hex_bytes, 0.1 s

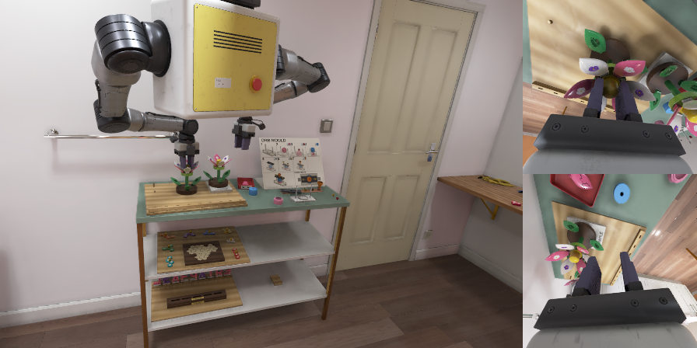R -63 321 1322, -6 99 -8, 74 -1 -67, 33. L -297 413 1275, 0 100 0, 78 0 62, 22. Base. Camera 1280, 3 32 95, 100 -8 0

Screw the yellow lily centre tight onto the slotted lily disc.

800800800800800800A61800800800804800AABFF0800800800
